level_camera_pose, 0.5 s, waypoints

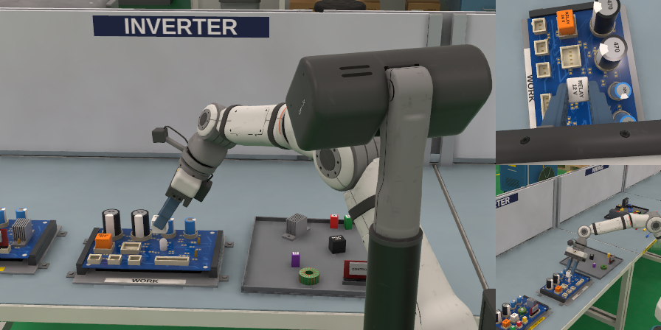R -164 685 1390, -52 86 5, 10 0 100, 23. Camera 1578, 0 38 92, 100 0 0
R459671598448586505510500600023

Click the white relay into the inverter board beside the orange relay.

R445677597448585503506500600000
